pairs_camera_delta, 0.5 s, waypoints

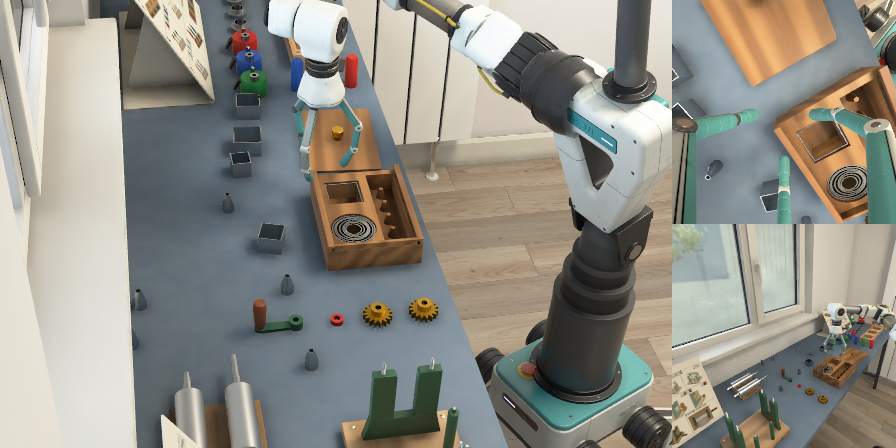R -31 -116 2009, -3 77 64, 61 52 -59, 75, tips 0 -43 199, 38 22 200, -39 22 200. Base. Camera 1287, 3 -76 -64

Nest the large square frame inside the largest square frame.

position x=-144 y=-89 z=+118 rotation rx=+0.2 ry=+3.4 rz=+3.2 grip=-1 thumb thumb_x=+0 thumb_y=-1 thumb_z=+1 index index_x=+0 index_y=+0 index_z=+0 middle middle_x=+1 middle_y=+0 middle_z=+0 | base forward=+0 left=+0 turn_left=+0.0
